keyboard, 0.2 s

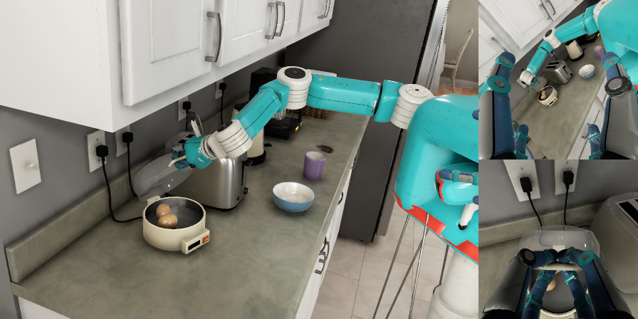R -123 479 1000, -64 55 54, 75 59 30, 5, tips 0 -10 122, 8 0 122, 0 8 122, -8 0 122. L 402 250 600, -40 19 90, 87 -21 44, 126, tips 0 73 123, 73 0 123, 0 -73 123, -73 0 123. Camera 726, 3 42 91, 100 -8 0

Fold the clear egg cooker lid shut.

R> d24 f25 s20 k2 l1 x5 thumb 0 2 -1 index -3 0 -2 middle 0 -3 -2 ring 3 0 -2
